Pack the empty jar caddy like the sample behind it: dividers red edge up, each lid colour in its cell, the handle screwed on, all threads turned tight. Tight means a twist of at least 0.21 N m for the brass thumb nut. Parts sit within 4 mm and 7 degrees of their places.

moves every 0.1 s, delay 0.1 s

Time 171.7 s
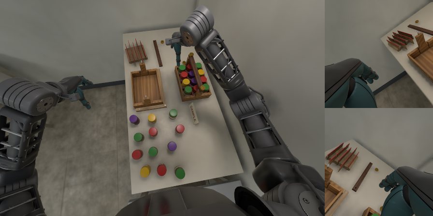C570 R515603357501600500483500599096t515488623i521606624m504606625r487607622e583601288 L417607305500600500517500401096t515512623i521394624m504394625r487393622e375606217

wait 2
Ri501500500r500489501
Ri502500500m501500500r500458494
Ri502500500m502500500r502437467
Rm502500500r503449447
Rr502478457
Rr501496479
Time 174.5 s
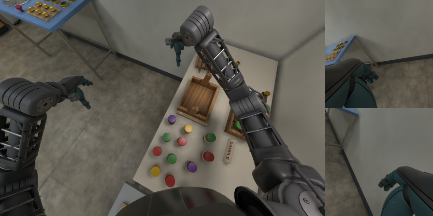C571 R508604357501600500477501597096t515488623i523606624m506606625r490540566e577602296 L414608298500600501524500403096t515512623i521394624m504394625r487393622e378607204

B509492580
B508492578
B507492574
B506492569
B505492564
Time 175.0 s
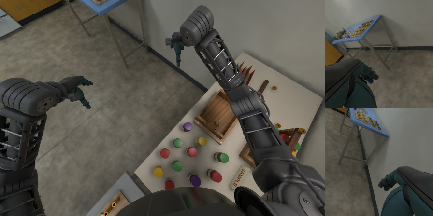C570 R511607362501600500481501598096t515488623i523606624m506606625r490540566e581604294 L415610307500600501520501402096t515512623i521394624m504394625r487393622e376609218

B504493558
B504494551
B503495544
B502496537
B501497528
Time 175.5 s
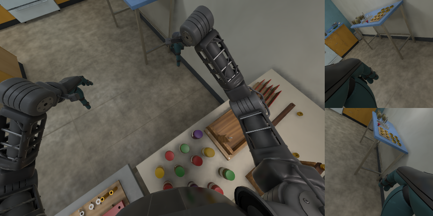C570 R509605363501600500479500598096t515488623i523606624m506606625r490540566e579603298 L414608307500600501521501402096t515512623i521394624m504394625r487393622e375608216

B501497520
B501498511
hold
hold
hold
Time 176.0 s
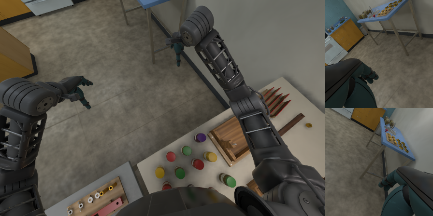C570 R517605357501600500482500598096t515488623i523606624m506606625r490540566e585603289 L419609304500600500518500402096t515512623i521394624m504394625r487393622e378608216

hold
hold
R510500498500499500500t500509501i500488501m500491500 L493500496
R522500494t500512501i500485501m500488500 L484500492
R536501490500498500500t500513501i501487500m500488500 L476500487
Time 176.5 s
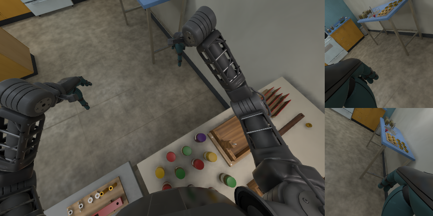C570 R519605357501600500481500598092t515493624i523598626m506601625r490540566e586603288 L417609303500600501518501402096t515512623i521394624m504394625r487393622e378608215

R545500489500497500500t500512500i501489500m500488500 L470500484
R551500488500496500500t500513500i500488500m500488500 L468499483
R553500487500496500500t500512500i500488500m500488500 L470499484
R554500487500496500500t500512500i500488500m500488500 L476500488
R554500487500497500500t500511500i500488500m500488500 L483500492
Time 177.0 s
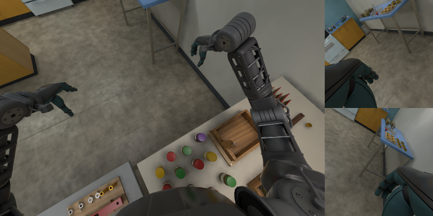C570 R544605351500600500475500597053t515512624i524578625m506582625r490540566e606606279 L402609295500600500518500402096t515512623i521394624m504394625r487393622e372603198

R554500487500497499500t500509500i500488500m500488500 L491500496
R554500487499496499500t500509500i500488500m500488500
R554501487499496500500t500510500i500494500m500488500e538486463
R554501487500497500500t500510500i500495500m500494500
R554500486500497500500t500504500i500498500m500496500
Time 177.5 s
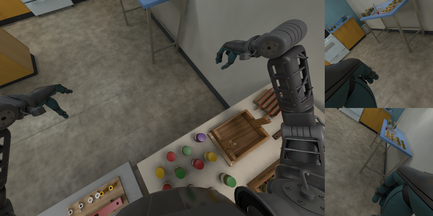C570 R573606344500600500469500595020t515527625i524562626m506563626r490540566e627602261 L398609293500600500518500402096t515512623i521394624m504394625r487393622e372603194

R553500486500496500500t500504500
R553500487500496500500t500503499i499498499m500497499e514499467
R554500487500497500500t500501500i500499500m500499500e505510473
R555501486499497500500t500501500i500501500
R555501486500496499500i500501500
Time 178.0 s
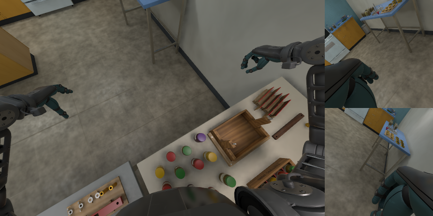C570 R602605337500600500463500593012t515533624i524560625m506560625r490540566e638600242 L398609293500600500518500402096t515512623i521394624m504394625r487393622e372603194

R554500487500496499500
R554500487500497499500
R554501487499497500500
R554503486499496500500
R553504487500496499500
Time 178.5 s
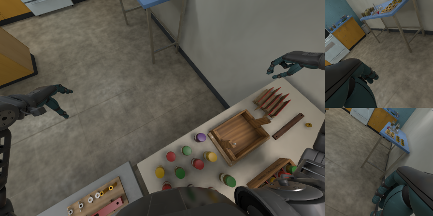C570 R634606329499600500455500589012t515533624i523560625m506560626r490540566e637605234 L398609293500600500518500402096t515512623i521394624m504394625r487393622e372603194

R553506487500496499500
R552509487500495499500
R552511487500495499500
R551516487500495500500
R550520488500494500500
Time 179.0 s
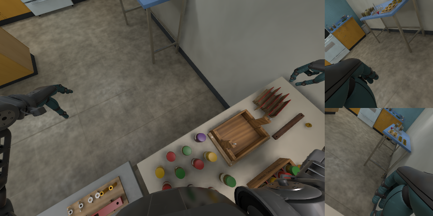C570 R662612322499600500448499585012t515533624i523560625m506560626r490540566e639602233 L398609293500600500518500402096t515512623i521394624m504394625r487393622e372603194

R546525489500495499500
R543531490500496499500
R537538492500496499500
R530544494500496499500
R520546496500496499500
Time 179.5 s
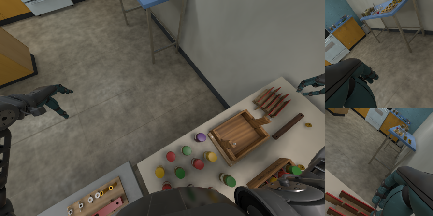C570 R682627318499600500441499581012t515533624i523560625m506560626r490540566e641597236 L398609293500600500518500402096t515512623i521394624m504394625r487393622e372603194

R512545497500496500500
R505536499
R502525501500499499500
R500513501
hold
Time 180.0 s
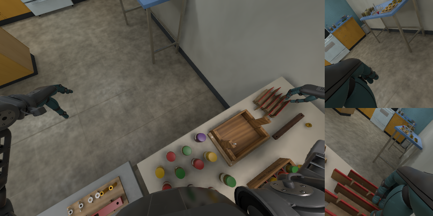C570 R687646317500600500437500578012t515533624i523560625m506560626r490540566e639597241 L398609293500600500518500402096t515512623i521394624m504394625r487393622e372603194

hold
hold
hold
R499508499
R499517499
R499522499
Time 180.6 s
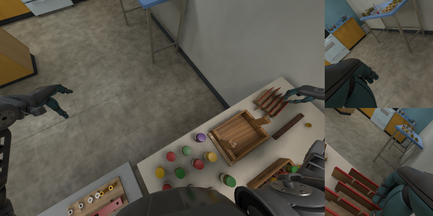C570 R687649316500600500437500578012t515533624i523560625m506560626r490540566e638599241 L398609293500600500518500402096t515512623i521394624m504394625r487393622e372603194

R499521500
R499519500
R500515500
R500509500500499500500
R500503500
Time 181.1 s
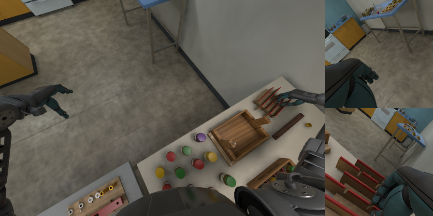C570 R686658316500600500437500578012t515533624i523560625m506560626r490540566e637600244 L398609293500600500518500402096t515512623i521394624m504394625r487393622e372603194

hold
hold
Rt500505500i500496500m500495500
hold
Rt500505500i500496500m500494500
Rt500505500i500495500m500494500
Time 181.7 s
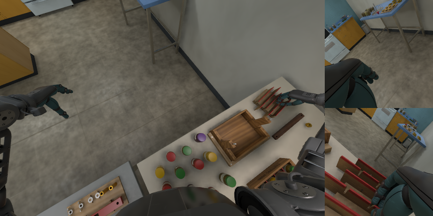C570 R686658316500600500437500577003t515538625i523557625m506555626r490540566e637600244 L398609293500600500518500402096t515512623i521394624m504394625r487393622e372603194

Rt500505500
Rt500500499i500495500m500499499
Rt500505498i500499499m500497498
Rt501510496i499498498m500495497r500501498
Rt501516495i499496498m500493497r500500497
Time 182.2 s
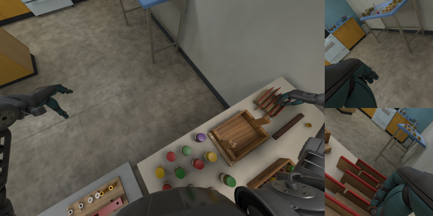C570 R686658316500600500437500577000t515538625i524553625m506553626r490540566e637600244 L398609293500600500518500402096t515512623i521394624m504394625r487393622e372603194

Rr500500497
R500499500i499495498m499492496r500500497
R500491500t501513496i498494498r500500497
R500480499r500500497
R501467499501501501500r500501497e508493487
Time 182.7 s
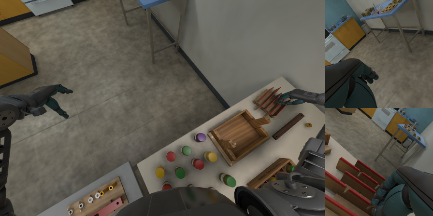C570 R686655316500600500437500577000t515540625i523554625m507553626r490540561e637600243 L398609293500600500518500402096t515512623i521394624m504394625r487393622e372603194

R500458498502501501500e508493485
R497452495503502502500t501513495r500501497e506497482
R492451491505503503500
R485454486506503503500
R478459480506503504500r500501499
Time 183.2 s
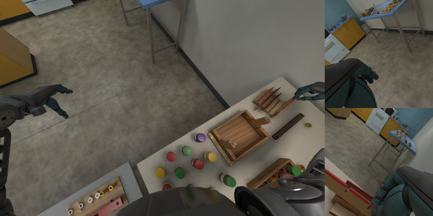C570 R683630313497600508440492580000t515540624i523554626m507553626r490542557e640601231 L398609293500600500518500402096t515512623i521394624m504394625r487393622e372603194

R471467474506503504500
R467475470507504504500
R463483468507504504500
R461489467506503504500e478530467
R460494467505502504500e477525462
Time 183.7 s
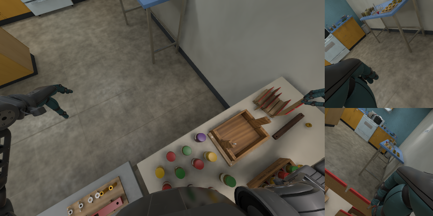C570 R665616298492598520446478581000t515540624i523554626m507553626r490543556e631618215 L398609293500600500518500402096t515512623i521394624m504394625r487393622e372603194

R459497467505502504500e474523463
R458500468502502502500e476516459
R457503469499501500500e477511461
R458505469496500499500e475511467
R459508470496500498500e472510469
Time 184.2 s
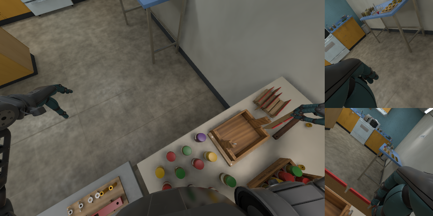C570 R645615283492597523449476582000t515540624i523554626m507553626r490543556e620625198 L398609293500600500518500402096t515512623i521394624m504394625r487393622e372603194

R499500499500500500500
R497499499
L499499499
hold
hold
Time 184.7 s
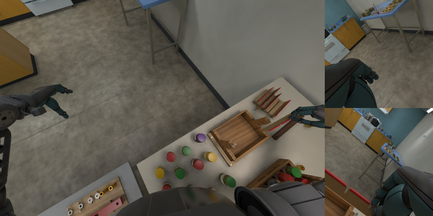C570 R644615282492597523449476583000t515540624i523554626m507553626r490543556e618626195 L398609293500600500518500402096t515512623i521394624m504394625r487393622e372603194

hold
L500499499
R499501499500500500500e498498499 L500497499e500497500
Re497496498 L499494499e500494500
Re496494498 L499491499e500491500
Re495493498 L500489500e500489500
Re494491497 L500488501e500487500
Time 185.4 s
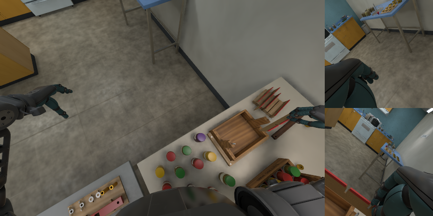C570 R641617283493597523450477583000t515540624i523554626m507553626r490543556e614626196 L396608297500600500517500401096t515512623i521394624m504394625r487393622e369602199

Re493489497 L500486500e500486500
Re491488496 L500485500e501484499
R500501500e491487496 L500483500e501482499
Re491486496 L500482500e500481500
Re491486497 L500480500e500480500
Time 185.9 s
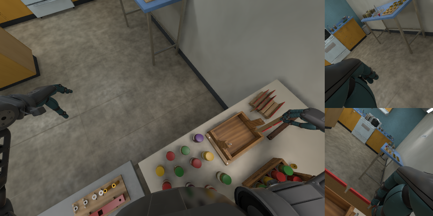C570 R642627279493597523449476583000t515540624i523554626m507553626r490543556e610629191 L396609293500600500517500402096t515512623i521394624m504394625r487393622e369602195

R500501500e491485497 L500479500e500479500
Re491484497 L500478500e500479500
Re491483497 L500478500e500479501
Re491483497 L500478500e500478501
Re492483498 L500478500e500478500
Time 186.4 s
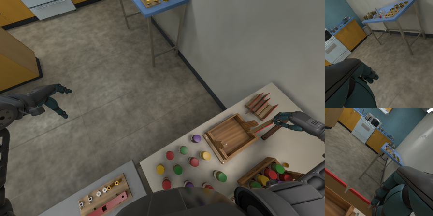C570 R643639281493597523450476583000t515540624i523554626m507553626r490543556e607634192 L398610296500600500517500401096t515512623i521394624m504394625r487393622e370605198

Re492483498 L500478500e500478500
Re492483498 L500478500e500479500
R500500500e493483499 L500479500e500479500
Re493483499 L500481500e500480500
Re493483499 L500482500e501481499
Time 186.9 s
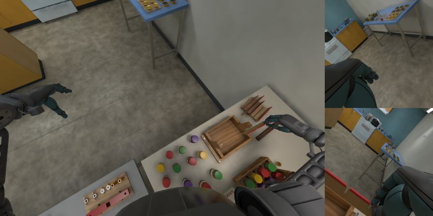C570 R647646284492597523449476583000t515540624i523554626m507553626r490543556e607631193 L401605297500600500517500402096t515512623i521394624m504394625r487393622e374600199

R500500500e494482500 L500484500e501482498
Re495485500 L500485500e501483499
Re496488500 L500487500e500486500
Re497491500 L500489500e500489500
R500499500 L500491500e500492500
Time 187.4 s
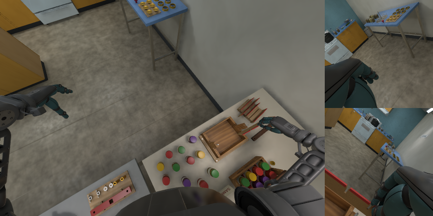C571 R644657278492597523449476583000t515540624i523554626m507553626r490543556e601634188 L398608292500600500518500402096t515512623i521394624m504394625r487393622e371602193

L500494500e500494500
Rt500512495i499494497m499493497r500501499 L500496500
hold
hold
hold
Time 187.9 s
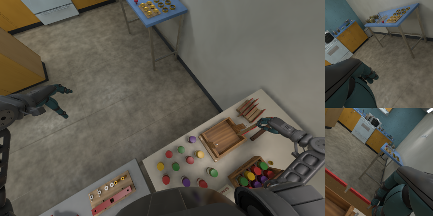C571 R644661276493597523451477584000t515540624i523554625m506553626r490543555e598636187 L398609296500600500515500401096t515512623i521394624m504394625r487393622e369603198

R493499495
R485500489499501499500
R476503481497501499500
R470506477496501499500
R467513474496500498500
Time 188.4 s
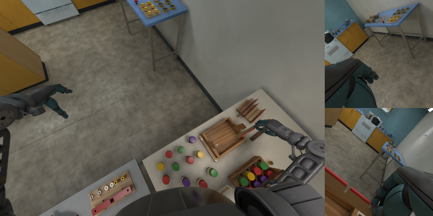C571 R638661272494598521452479585000t515540624i523554625m506553626r490544555e593636182 L398609296500600500515500401096t515512623i521394624m504394625r487393622e369603198

R467520475496500498500 L500500500
R471529478496501498500
R477536484496501499500e481488477
R485539490496501499500e499483477
R493536494496501498500e504488486
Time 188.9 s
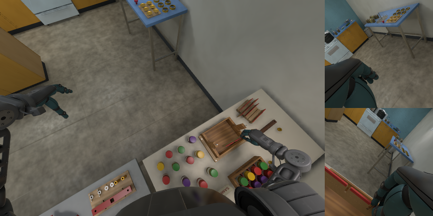C571 R621676260498599513452487587000t515540624i523554625m506553626r490544555e577631167 L398609296500600500515500401096t515512623i521394624m504394625r487393622e369603198

R497528498e502497496
R499520500499500500500e505497498
R500510500499500500500e506497498
hold
hold
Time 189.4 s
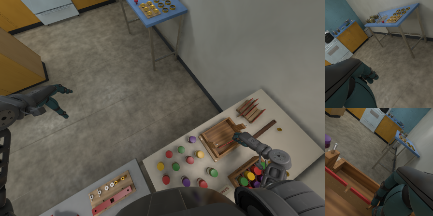C571 R620687258499600510453491588000t515540624i523554625m506553626r490544555e579630165 L399609296500600500515500401096t515512623i521394624m504394625r487393622e369603198

hold
R499500501500499499500
R498500502500497499500
R496500504499496498500e507498499
R495501504499496498500e511495497
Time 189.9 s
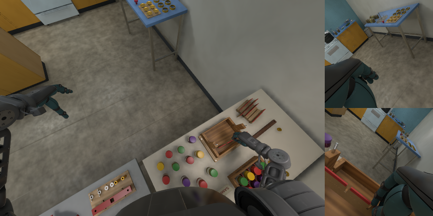C571 R619687259500600510451492587000t515540624i523554625m506553626r490544555e579630166 L398609296500600500515500401096t515512623i521394624m504394625r487393622e369603198

R496501503499497498500e512494497
R497501502499498499500e510494497
R498504502
R499508501500499500500
R500509500
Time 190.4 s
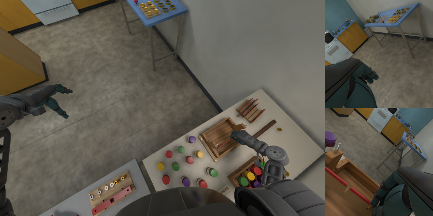C571 R617688260502600508447495584000t515540624i523554625m506553626r490544555e584627164 L398609296500600500515500401096t515512623i521394624m504394625r487393622e369603198

R500507500
R499504499
R498502499
R498502498
R498502499
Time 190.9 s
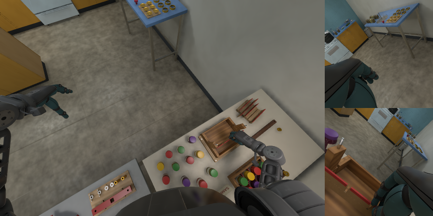C571 R617692260502600508446494584000t515540624i523554625m506553626r490544555e584628165 L398609296500600500515500401096t515512623i521394624m504394625r487393622e369603198

R499505499
R500508500499500501500
R502511501499500503500e511499503
R502514502498500503500e519495502
R502517501499500502500e520493501
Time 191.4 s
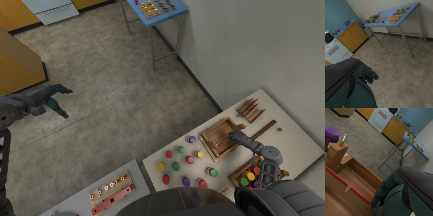C571 R617696260500600507446494584000t515540624i523554625m506553626r490544555e587627165 L398609296500600500515500401096t515512623i521394624m504394625r487393622e369603198

R501518501e516494501
R500515500e509497502
R499510500
R499505500
R500502501
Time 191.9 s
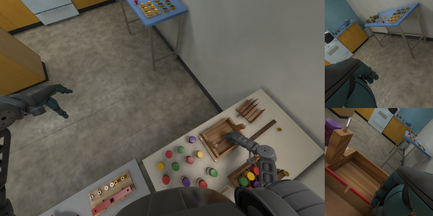C571 R617703260498600506446494584000t515540624i523554625m506553626r490544555e592626166 L398609296500600500515500401096t515512623i521394624m504394625r487393622e369603198

hold
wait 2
R500500500
Rt500506498i500497499m500496498
Rt500499500i500499500m500499500
Rt500498500i500502500m500502500
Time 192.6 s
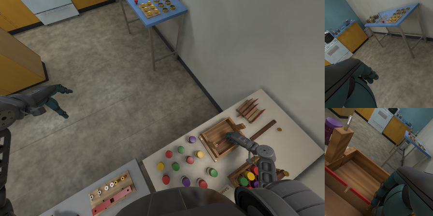C571 R617704260499600506446494584000t515540624i523554625m506553626r490544555e591626166 L398609296500600500515500401096t515512623i521394624m504394625r487393622e369603198

Rt500496500i500504500m500505500
Rt500495500i500507500m500509500r500499503
Rm500507499r500497506
Ri500502500m500503499r500497507
Rr500498506
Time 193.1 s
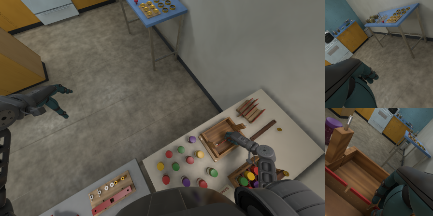C571 R617704260499600506446494584013t515533624i524561625m506561625r490541560e591626166 L398609296500600500515500401096t515512623i521394624m504394625r487393622e369603198

R500495500r500500505
R500487500r500500503
R500477500
R500468499r500500501
R500460500
